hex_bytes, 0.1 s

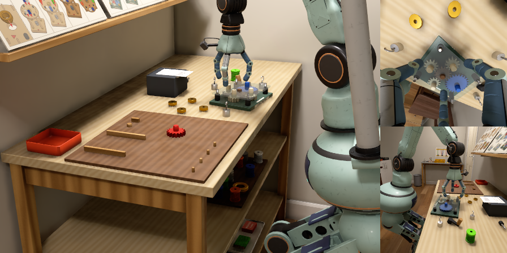R 128 467 1669, 0 100 0, 35 0 94, 90, tips 0 -53 147, 46 27 147, -45 26 147. Base. Camera 554, 0 36 93, 100 1 0

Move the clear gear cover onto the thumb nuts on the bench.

79884A80A7FE80189B5DE800800800800800800800800800800800800
